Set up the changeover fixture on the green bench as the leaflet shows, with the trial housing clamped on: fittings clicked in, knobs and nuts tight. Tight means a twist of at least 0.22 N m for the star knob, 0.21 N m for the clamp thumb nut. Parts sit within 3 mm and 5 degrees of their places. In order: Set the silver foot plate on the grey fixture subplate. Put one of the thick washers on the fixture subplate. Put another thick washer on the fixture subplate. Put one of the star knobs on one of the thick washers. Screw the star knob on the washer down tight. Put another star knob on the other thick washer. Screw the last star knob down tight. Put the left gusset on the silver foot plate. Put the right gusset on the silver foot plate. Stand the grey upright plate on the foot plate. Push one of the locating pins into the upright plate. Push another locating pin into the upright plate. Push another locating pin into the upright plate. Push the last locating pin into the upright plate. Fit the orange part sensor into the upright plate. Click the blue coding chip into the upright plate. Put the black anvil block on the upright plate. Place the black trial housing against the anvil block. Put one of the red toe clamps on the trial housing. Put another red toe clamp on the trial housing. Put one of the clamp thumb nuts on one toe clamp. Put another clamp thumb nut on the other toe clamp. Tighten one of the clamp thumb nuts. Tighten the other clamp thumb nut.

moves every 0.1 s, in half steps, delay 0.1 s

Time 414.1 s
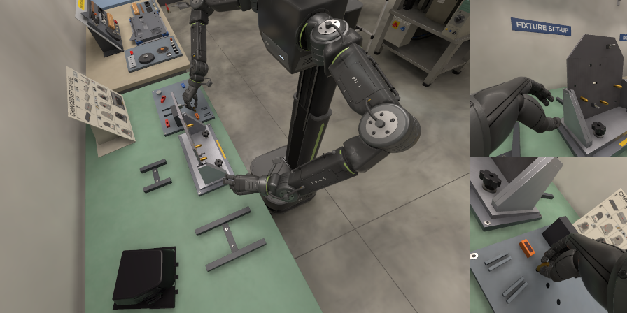C555 R426691467500600500426500433005t513531604i520549605m505547606r492533551l483533547e454599540 L480664343446563556584544530030t512482604i520439606m505439606r492466555l482467550e574595328

R518426481497496515500 L437454482496512488500
R532434466496494527500t500509497r500501498l500501498 L435452481496512488500
R541448453495492535500t500511496i499495498 L435452478496512488500
R546460442493492541500t500513496i499494498m500495498 L441456480496510488500
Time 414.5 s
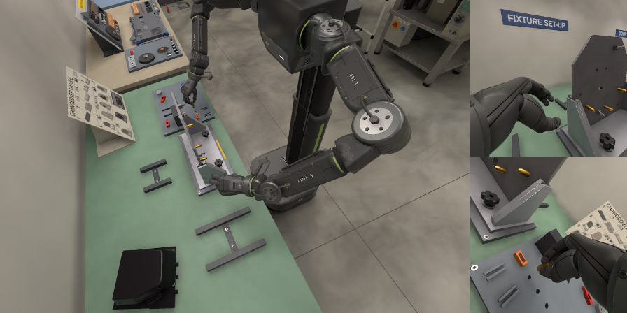C555 R428680464493600499427494432005t513530604i520548605m505547605r492533549l482533544e456597544 L470657340455567558589539524030t512482604i520439606m505439606r492466556l482467550e568593327

R550466437490490545500t501513495r500501499l500501499 L448462483496510488500e452482498
R551470431489490546500e484546457 L463472491e467490498
R552474427489490546500t501512496m500494497e480550442 L481482496e482498497
R552476419489490546500r500501499e478556428
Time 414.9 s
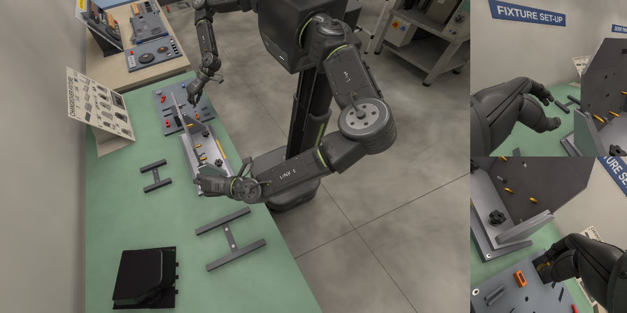C555 R434674454469595494435475429004t513532604i520549605m505547605r492535548l482535543e455603540 L461651336463571560593533518030t512482604i520439606m505439606r492466556l482467550e560590326

R553482412489490546500e485574421
R552484407489490546500e502594421
R551488401489490546500e520608423
R550488398489490546500e536616425
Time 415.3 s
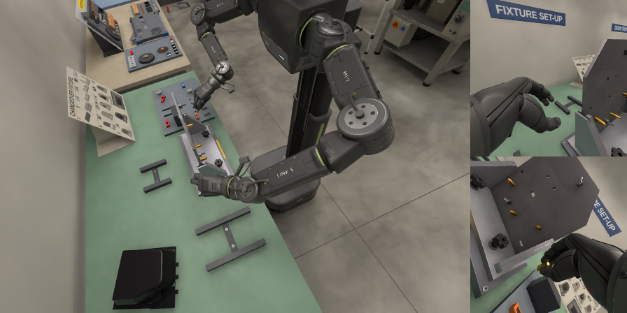C555 R442670439446583487448455427004t513531604i520548605m505547605r492536547l482535543e452615528 L460650336464571560593533518030t512482604i520439606m505439606r492466556l482467550e560590326

R550492395489490546500e550616425
R548492394489490546500e562612426
R548492394489490546500e572604426
R547494396491490547500e578596428
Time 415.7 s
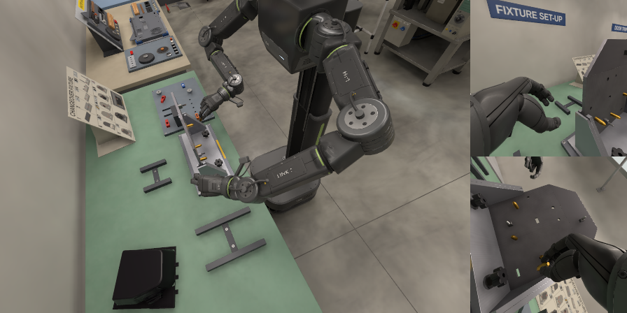C555 R449668421427565479466439428004t513531604i520548605m505547605r492536547l482535543e459633515 L460650336463571560593533518030t512482604i520439606m505439606r492466556l482467550e560590326

R547494396491490547500e582586426 L500498503
R547494396491490547500e586574424
R547494396491490547500e581558417
R545494395492488546500e574544413
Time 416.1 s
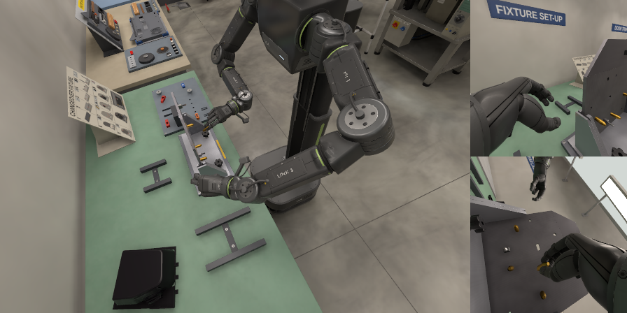C555 R456666403414543472487429430004t513531604i520548605m505547605r492536547l482535543e473648503 L460650336463571560593533518030t512482604i520439606m505439606r492466555l482467550e560590326

R546496393492488546500
R544496394492488546500
R536496393492488546500
R517494404492490539500e530484396
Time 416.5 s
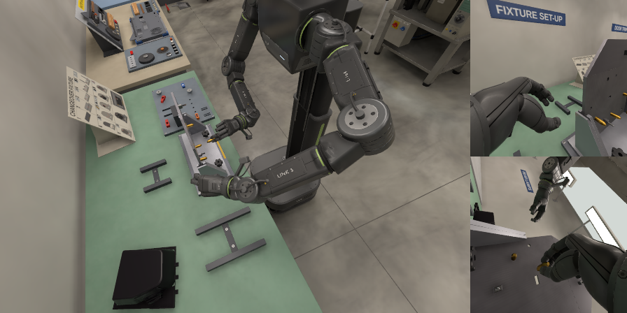C555 R463664385407517466510425434004t513531604i520548605m505547605r492536547l482535543e483654487 L460650336463571560593533518030t512482604i520439606m505439606r492466556l482467550e560590326

R490496421496492527500e523482416
R467498442498494516500
R455500463
R459498478t499512496i499493497
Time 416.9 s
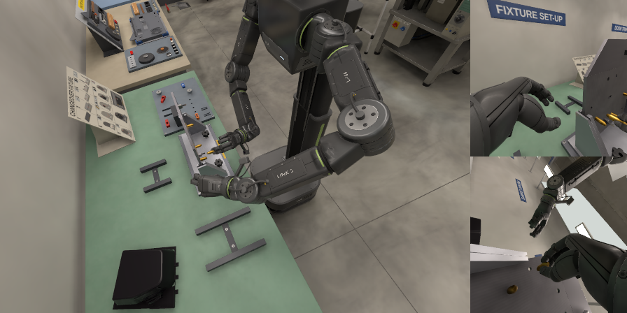C555 R463663371407499462526426438004t513531604i520548605m505547605r492536547l482535543e488651472 L460650336463571560593533518030t512482604i520439606m505439606r492466555l482467550e560590326

R474498491
hold
hold
hold
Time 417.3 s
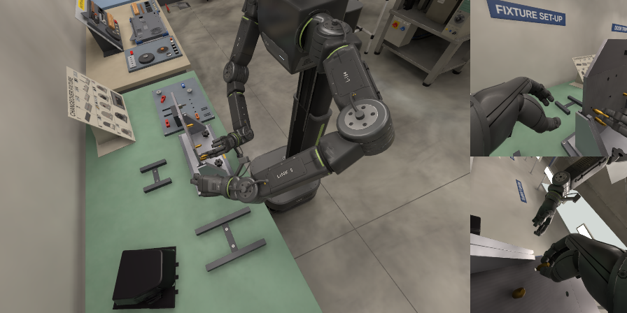C555 R458663367408498461528427438004t512531604i520547605m505547605r492536547l482535543e486649469 L460650336463571560593533518030t512482604i520439606m505439606r492466556l482467550e560590326

hold
Rt502512495i499495498
hold
hold
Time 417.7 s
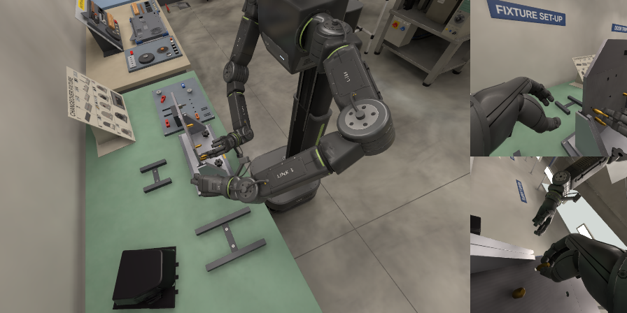C555 R458663367408498461528427438004t511531604i520547604m505547605r492536547l482535543e486649469 L460650336463571560593533518030t512482604i520439606m505439606r492466556l482467550e560590326

hold
Rt501507498i498496499m500495498r499501500
R502498504 L503498507
hold
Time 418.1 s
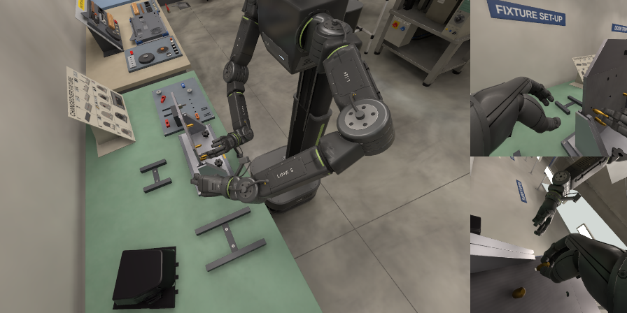C555 R458663367408498461528427438004t512531604i520548605m505547605r492536547l482535543e486649469 L460650336463571560593533518030t512482604i520439606m505439606r492466556l482467550e560590326

Rm500496498
R502498504
hold
hold
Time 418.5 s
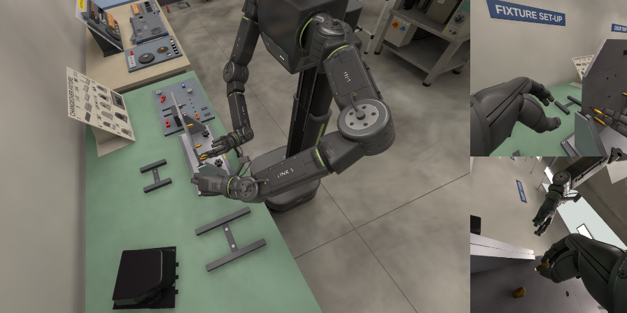C555 R458663368408498461528427438005t512530604i519548605m505547605r491536547l482535543e486649469 L460650336463571560593533518030t512482604i520439606m505439606r492466556l482467550e560590326

R499498502
R498498499499500502500
R495496497
R494496498
R493498500
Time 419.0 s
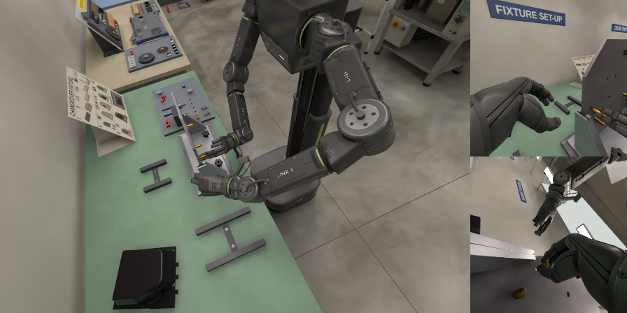C555 R457663367408497461528427438005t512530604i519548605m505547605r491536547l482535543e486649468 L460650336463571560593533518030t512482604i520439606m505439606r492466556l482467550e560590326

R494498501
hold
R496498502t501510497
Rt501511497i499494498m500495498
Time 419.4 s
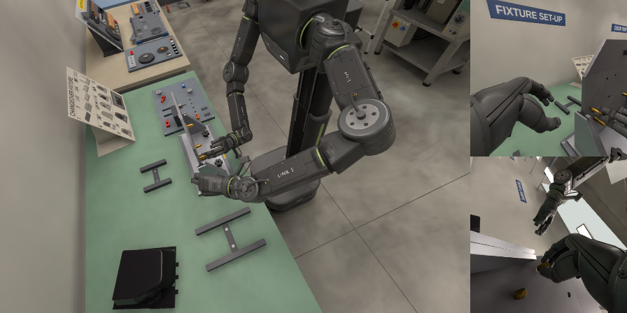C555 R457663367408497461529427438004t512531604i519548605m505547605r491536547l482535543e486648468 L461650336463571560593533518030t512482604i520439606m505439606r492466556l482467550e560590326

Rt501512496
Rt501512496i499493498
Rm500494497
hold
hold
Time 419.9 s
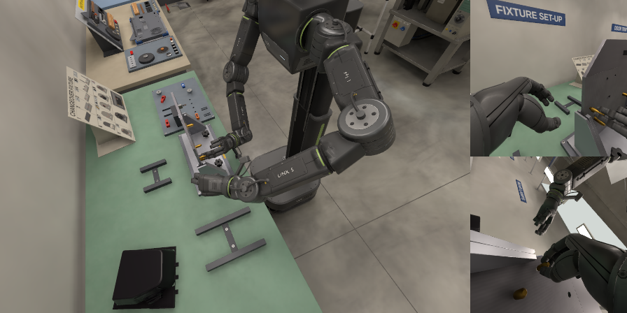C555 R457663367408497461529427438004t512531604i520548605m505547605r491536547l482535543e486648468 L461650336463571560593533518030t512482604i520439606m505439606r492466555l482467550e560590326

R496500502t502517493i498491496m499492496
R493502503t502518493
R489500502
R486500500i498490496m500492496
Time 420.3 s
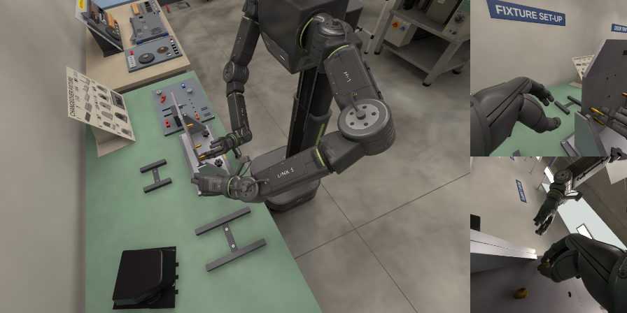C555 R456663367408497461529427438003t512532604i520548605m504547605r491536547l482535543e486648467 L461650336463571560593533518030t512482604i520439606m505439606r492466556l482467550e560590326

R482500497500500500500
R478500497
R478498497
R476498495
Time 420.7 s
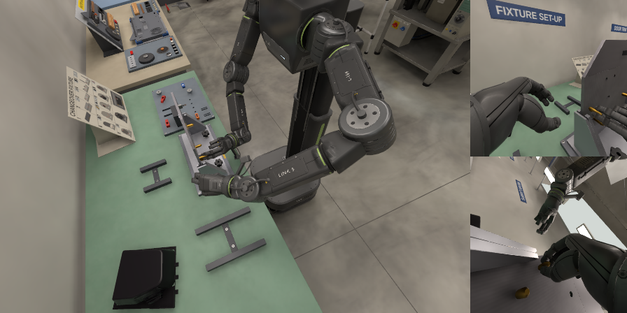C555 R455663366408497461529427438002t512532604i520548605m504546604r491536547l482535543e486648467 L461650337463571560593533518030t512482604i520439606m505439606r492466555l482467550e560590326

hold
hold
R493500503
R499500504
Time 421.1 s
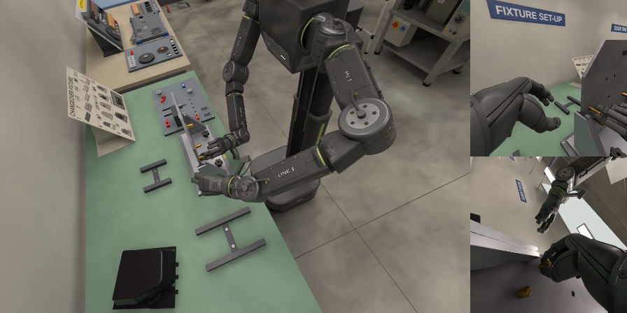C555 R454663366408497461529427438002t512532604i520548605m504545604r491536547l482535543e486647466 L461650337463571560593533518030t512482604i520439606m505439606r492466556l482467550e560590326

R505500506
R511498508
R511498508t504515494i497488495m501494497
hold
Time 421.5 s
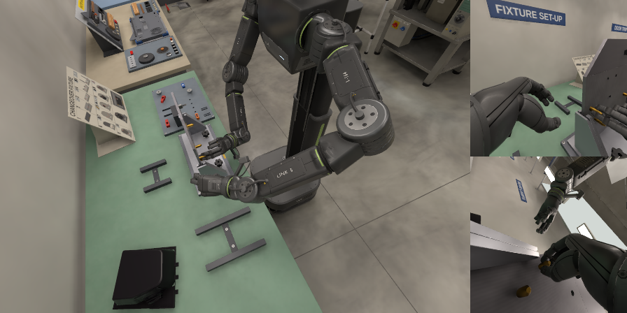C555 R455663366408497461529427438002t512533604i520549605m504546604r491536547l482535543e486648467 L460650336464571560593533518030t512482604i520439606m505439606r492466556l482467550e559590326

hold
hold
hold
hold
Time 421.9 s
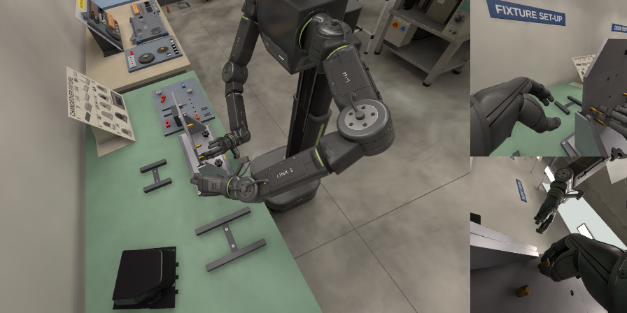C555 R455663366408497461529427438002t513533604i521549605m505546604r491536547l482535543e486648467 L460650336464571560593533518030t512482604i520439606m505439606r492466556l482467550e560590326

hold
Rt501508497i498494498m500497499 L516504509499498502500
R509498504t499500500i500499500m499500500 L531514512501496506500
R520498509t500499500i500501500m500501500 L547526516501492508500
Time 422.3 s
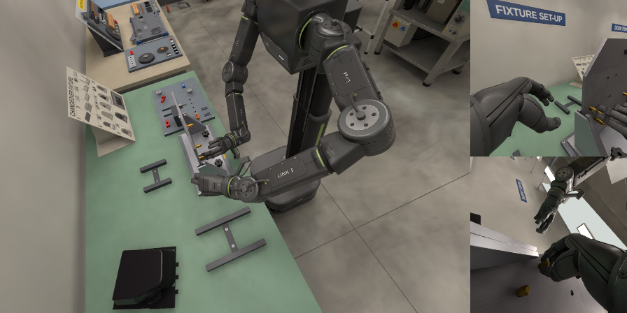C555 R455663367408497461529427438003t513532604i521550606m505546605r491536547l482535543e486648467 L461651337463571559593533518030t512482604i520439606m505439606r492466556l482467550e561590326

R534498514t500498500i500501500m500502500 L559536520504490512500
R553498523t501499500i500502500m501502500 L564540524504488512500
R562500527t500497500i500503500m500504500r500500501l500500501 L564542524504488512500
R559500527t500493500i500505500m500507500r500498503l500500502 L564542524504488512500
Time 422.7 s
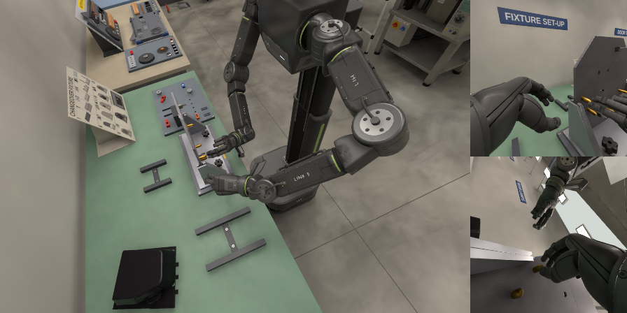C555 R461663369408497461529427438007t513530604i521552606m505548605r491536547l482535543e487650470 L470657340455568558589539524030t512482604i520439606m505439606r492466556l482467550e569594327

R547500524r501497504l500499502 L563542522502490514500
R530498514i499502499m500504500r500499504l501498504 L558538519504490512500
R514498508m500502500r500500503l500499503 L546530515503492510500
Ri499500500r500500503l500500503 L529518511501494506500
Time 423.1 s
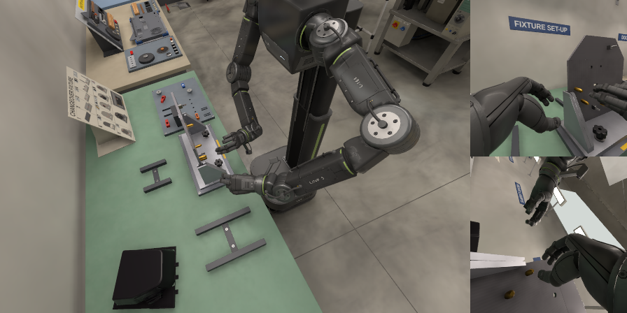C555 R468663372408497461529427438019t513524604i520555605m505555605r492534552l482533546e489653473 L480663343447563557584544530030t512482604i520439606m505439606r492466556l482467550e575596329

Rr500499503l500500502
Rr500500502
Rr500500502 L502500504
Rr500500501l501500501
hold
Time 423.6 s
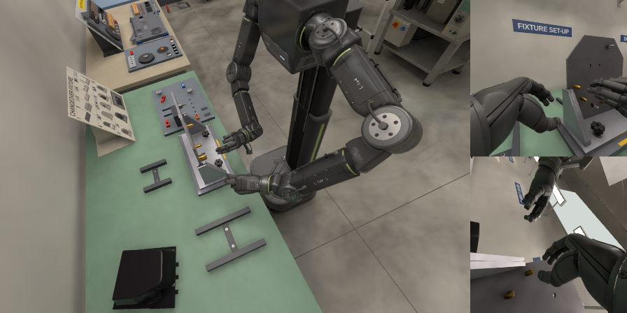C555 R468663372408497461529427438019t513524604i520556605m505555605r492534555l482533549e489653474 L482665343444562556583546532030t512482604i520439606m505439606r492466556l482467550e576597329

Rt499498500i500502500
Rt499492502i499510502m500494497
Rt500480502i497522501m499485482
Rt500472500i496528499m500483468
Rt501474497i495523496m501488467
